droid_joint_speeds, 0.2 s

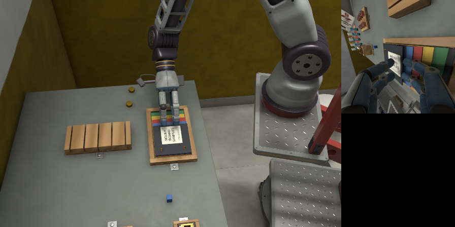R joints -1 32 130 60 56 21, 643 184 910, -22 72 -66, 20 -63 -75, 18, tips 18 -15 146, 18 19 147, -18 15 146, -18 -15 147. Torso joints 401. Base. Camera 518 815 1660, 13 -66 -74, -98 -19 0

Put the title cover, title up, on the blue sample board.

[0.05, 0.02, -0.02, -0.04, 0.01, -0.01, 0.81, 0.000, 0.000, 0.000, 0.000, 0.000, 0.000, 0.000, 0.000, 0.000, 0.000, 0.000, 0.000, 0.000, 0.000, 0.000, 0.00]
